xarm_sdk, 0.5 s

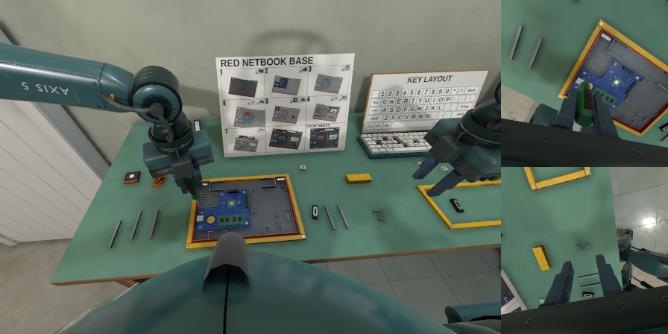R 324 -393 975, 0 0 -100, -100 0 0, 34. L 377 100 953, 0 0 -100, 29 -96 0, 22. Base. Head -5 48. Camera 107 -7 1298, 67 -6 -74, -9 -100 0
right.set_servo_cartesian([324.4, -393.0, 974.9, -179.8, 0.0, -89.8])
right.set_gripper_position(264)
left.set_servo_cartesian([376.5, 99.6, 952.7, 179.9, -0.1, 16.9])
left.set_gripper_position(172)
base.move(0.0, 0.0, 0.0)
head.move(-4.9, 47.9)

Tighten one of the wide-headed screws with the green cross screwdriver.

right.set_servo_cartesian([324.7, -393.0, 975.0, -179.8, 0.0, -89.8])
left.set_servo_cartesian([376.6, 101.9, 951.7, 180.0, -0.1, -52.2])
left.set_gripper_position(0)
base.move(-0.1, -0.1, 0.0)
